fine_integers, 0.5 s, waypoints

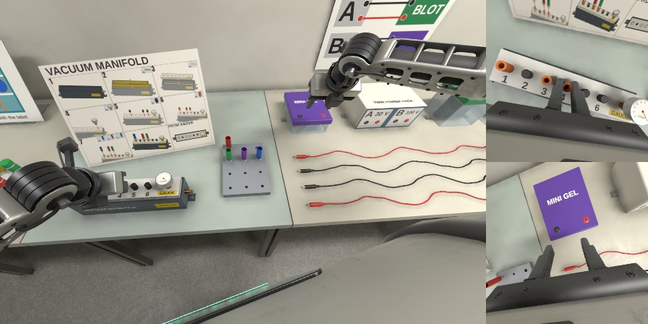R 498 -387 165, 43 -16 -89, -35 -94 0, 50. L 442 204 95, 49 -6 -87, -13 -99 0, 15. Base. Head -18 54. Camera 110 -22 538, 56 -18 -81, -31 -95 0
49833,-38749,16496,29295,-5236,7105,4969,44155,20424,9488,30000,-1996,7982,1479,0,0,0,-3138,9432

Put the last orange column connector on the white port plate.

49879,-38674,16385,29292,-5385,7038,4969,44107,20404,9519,29964,-2130,7996,2979,8,4,1,-3132,9428
